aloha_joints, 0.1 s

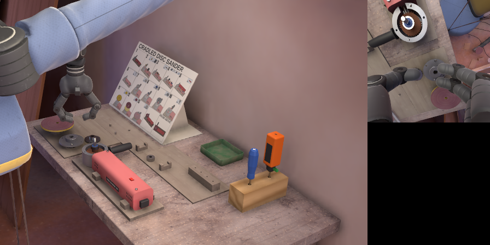R joints 105 3 -115 119 -62 1 58, 519 136 127, 1 0 -100, -82 57 -1, 31, tips 0 -28 158, 15 26 160, -15 26 160. Torso joints 780. Base. Camera -508 -1361 1026, 65 62 -45, 71 -71 5
[1.824, 0.045, -2.006, 2.073, -1.089, 0.019, 1.019, 0.20, 0.000, -0.028, 0.158, 0.015, 0.026, 0.160, -0.015, 0.026, 0.160, 0.780, 0.000, 0.000, 0.000]

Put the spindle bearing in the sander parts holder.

[1.845, 0.144, -2.033, 2.165, -1.084, 0.001, 1.046, 0.16, 0.000, -0.026, 0.157, 0.015, 0.023, 0.158, -0.015, 0.023, 0.158, 0.779, 0.000, 0.000, 0.000]
